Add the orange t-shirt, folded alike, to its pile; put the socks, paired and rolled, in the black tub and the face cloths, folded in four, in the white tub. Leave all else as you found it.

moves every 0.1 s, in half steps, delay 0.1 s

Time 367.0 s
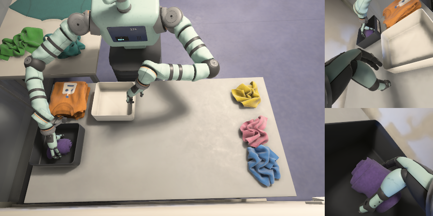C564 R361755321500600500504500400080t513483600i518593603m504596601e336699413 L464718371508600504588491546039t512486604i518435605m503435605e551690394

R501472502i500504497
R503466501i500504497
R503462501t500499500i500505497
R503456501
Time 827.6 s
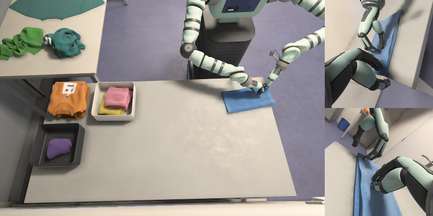C564 R630756397531595490590467470007t513530604i518550606m503550605e531712441 L648755411496600494555507583034t513484604i517437606m504437605e726689466

Rt500497501 L502480503497504502500t500502500i500499499
L502478503498506504500t500501500m500499500
L503478505497506502500m500499500
L505478504497506502500i500499500
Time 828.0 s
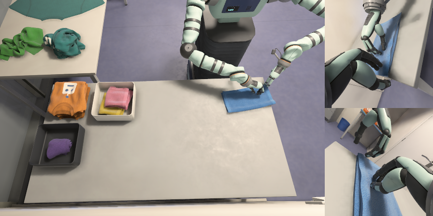C564 R630756397531595490590467470008t513529604i518550606m503550605e531712441 L649751412494600492558510581037t512486605i517436605m504436605e728686468

L505480504497506502500t500501500i500499500m500499500
L506480506497506502500
R499498503 L506482506495506503500t500502500i500498500m500498500
R502498503 L506482506496506505500
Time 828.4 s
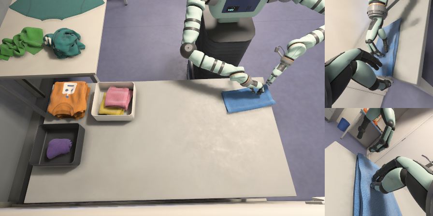C564 R630756397531595490590467470008t513529604i518550606m503550605e531712441 L650747413492599490561513578039t512486605i518435605m504435605e730683471

R506498503t500497501 L507482508496508505500m500498500
R509498504 L508482507496510505500
R511498503 L508482507496510505500t500502500i500498500m500499500
R514500504 L508484507496508505500m500499500
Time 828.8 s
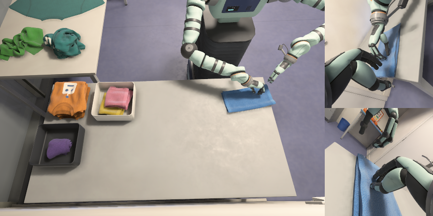C564 R632756398531595490590467471009t512528605i518550606m503550605e532712441 L652744413488598487565517574041t512488605i518434605m504433605e731680473

R514500504 L509486508496508505500t501502500m500498500
R512500505t501499500 L509484508496510505500
R506500503t501500500 L508484507496508505500
Lt500501500
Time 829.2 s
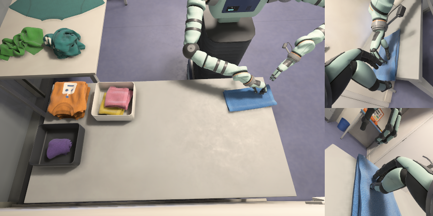C564 R635756398531595490590467470009t512528605i518550606m503550605e535712440 L654741415484597485569522569045t513489605i518432605m504432605e733676477

hold
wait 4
Rt501500500 L497496502
hold
hold
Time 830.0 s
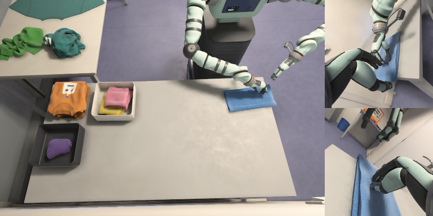C564 R635756398531595490590467470008t513529605i518550606m503550605e535712440 L655740415482597484570524567046t513490605i518432605m504431605e734675478

hold
R499494503500502500500 L503492505497506502500t500501500i500498500m500499500
R499488503t501499500m500501500 L509488508496508505500t500502500
R499480503501504502500t501498500 L513486511496510505500
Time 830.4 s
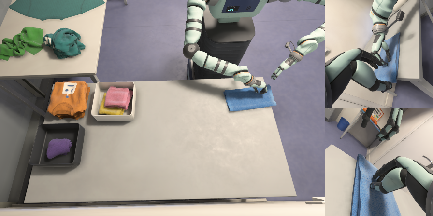C564 R635755398530595489590468470008t513529604i518550606m503550605e535712440 L656739416480597483572526565047t513491605i518431605m504431605e734673479

R498474501t500498500 L511486512496510505500t500502500i500498500m500498500
R497472502501502502500t499499500i500501500 L510486513496510505500
R495472503500504500500t499500500 L510488510496508505500
R497480502500502500500 L507490505e499488503
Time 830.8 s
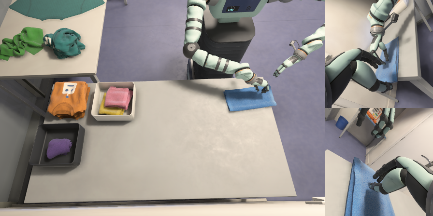C564 R635750398529595489589469467011t513527604i518551606m503551605e534710439 L659737417475595482575531559051t513492605i518429605m504429605e734666482

Re502500496 L499494503498502501500e506516506
Re504502500 Le508532509
Le509532511
Re503494501 Le507534508
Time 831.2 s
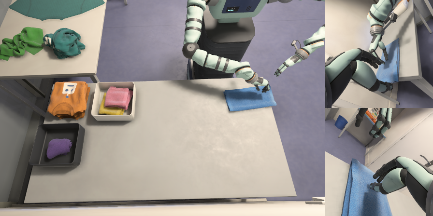C564 R635749397529595489589469467011t513527604i518551606m503551605e534710439 L659737417474595481575532558051t513492605i518429605m504429605e736671484

Le505538509
R497494502500502500500t500499500i500501500m500501500 L499496503t500501500i500499500m500499500e507534512
R491490505501506502500 L504496507498504501500e504526511
R483478503503512505500t500498500i500502500m500502500 L509490508495506503500
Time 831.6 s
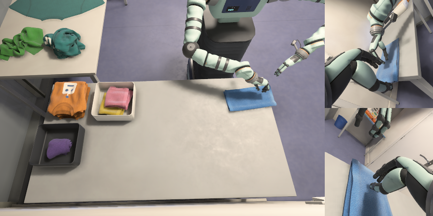C564 R634749398528595489589470465012t513527604i518551606m503551605e533709439 L660736418474595482576532557052t513493605i518428605m504428605e737677487

R471470505504514507500m500502500
R459472509504514507500t500498500i500502500m500503500 L500496504498502501500
R450470510503514505500m500502500
R446470510503514505500t500498500i500502500m500502500
